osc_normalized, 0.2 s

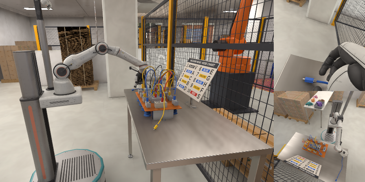R 722 200 926, -26 11 -96, 39 92 0, 17, tips 24 40 154, 25 94 157, 9 61 105, -14 57 94, -30 56 84. Base. Camera 205 -1385 1368, 31 91 -28, 95 -32 -1

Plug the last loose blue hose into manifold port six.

[-0.028, 0.065, -0.112, -0.003, 0.003, 0.235, 0.75, 0.000, 0.000, 0.000, 0.000, 0.000, 0.000, 0.000, 0.000, 0.000, 0.000, 0.000, 0.000, 0.000, 0.000, 0.000, 0.000, 0.000, 0.000]
